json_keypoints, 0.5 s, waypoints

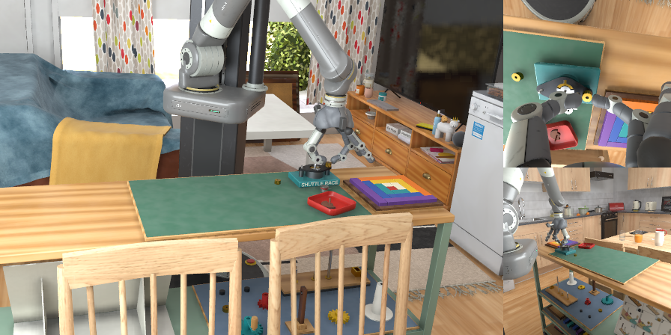R 267 512 907, 0 0 -100, -62 78 0, 15, tips 0 -21 158, 30 125 157, 0 18 160, -30 125 157. Base. Camera 1933 750 1494, -90 -26 -35, -29 95 6
{"arm": {"points": [266.8, 511.6, 1027.3, 278.0, 498.3, 907.2, 256.2, 525.9, 907.3], "thumb": [0.0, -20.8, 158.0], "index": [30.3, 124.6, 156.9], "middle": [0.0, 17.7, 160.0], "ring": [-30.3, 124.6, 157.1]}, "base": [0.0, 0.0, 0.000]}

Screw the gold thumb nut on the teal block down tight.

{"arm": {"points": [266.5, 512.4, 1026.8, 283.6, 515.4, 906.9, 249.9, 509.6, 906.8], "thumb": [0.0, -20.5, 157.9], "index": [30.3, 124.7, 156.8], "middle": [0.0, 16.9, 159.8], "ring": [-30.3, 124.7, 157.3]}}
